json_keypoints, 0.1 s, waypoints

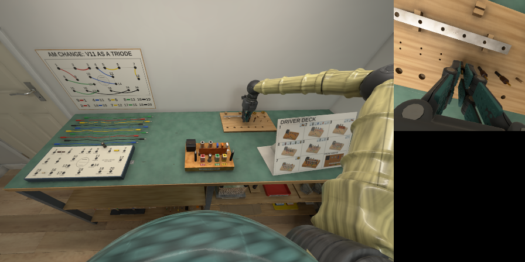R 798 -490 62, 0 0 -100, -17 -99 0, 9. Base. Camera 131 -17 680, 69 -13 -71, -19 -98 0
{"arm": {"points": [797.8, -489.9, 182.3, 800.4, -476.2, 62.3, 795.6, -504.3, 62.4]}, "base": [0.0, 0.0, 0.000]}

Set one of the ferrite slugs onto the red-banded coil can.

{"arm": {"points": [781.5, -466.8, 232.3, 783.9, -457.0, 112.4, 780.5, -476.7, 112.3]}, "base": [0.2, 0.1, 0.000]}
